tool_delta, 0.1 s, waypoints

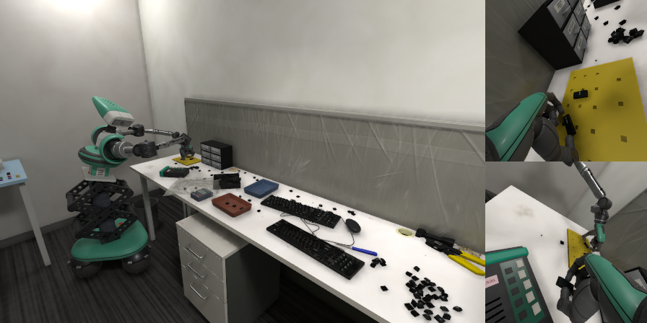R -459 612 1813, 0 100 1, -39 -1 92, 4, tips 18 33 106, 19 59 108, 7 44 64, -10 41 57, -22 41 52. L -491 688 2131, 0 100 0, -99 0 12, 27, tips 16 -18 107, 17 -75 108, 6 -43 74, -10 -40 66, -21 -39 59. Base. Camera 702, 0 33 95, 100 1 0

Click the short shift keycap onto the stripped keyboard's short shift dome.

R500500500500500500497t500503499i501496498m500500500r501499500l501499501 L499500510500501500501t500500500m500500500r500499499l500500500 B500501500
